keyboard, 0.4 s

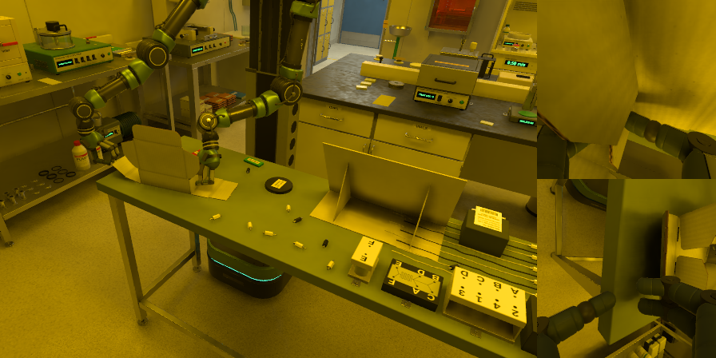R -594 725 1269, 62 77 -16, 74 -64 -19, 20, tips 0 -19 129, 12 18 131, -12 18 131. L -247 739 1146, -44 82 -36, 85 27 -45, 0, tips 0 5 128, 12 -9 130, -12 -9 129. Base. Camera 1608, 2 52 85, 100 -4 0

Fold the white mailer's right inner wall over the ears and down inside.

R> d2 f8 w3 e1 j1 x8 thumb 0 3 -2 index 0 -3 -2 middle 0 -3 -1
